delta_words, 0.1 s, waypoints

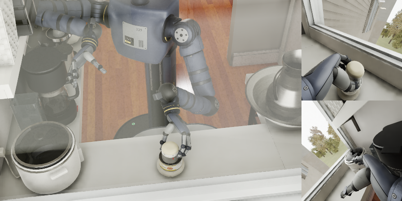R -276 975 1141, 45 35 -82, -87 -1 -49, 96, tips 15 -12 123, 21 106 124, 4 106 125, -13 107 122, -28 104 102. L 19 1155 919, -38 67 -63, -82 7 57, 56, tips 15 -12 124, 21 -83 125, 4 -82 125, -13 -76 122, -27 -78 109. Camera 1253, -3 70 72, 100 5 0

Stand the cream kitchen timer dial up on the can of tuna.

R away 1 tipaway 0t500500500 L right 0 open 4t500503500i500498500m500498500r500498500l500498500
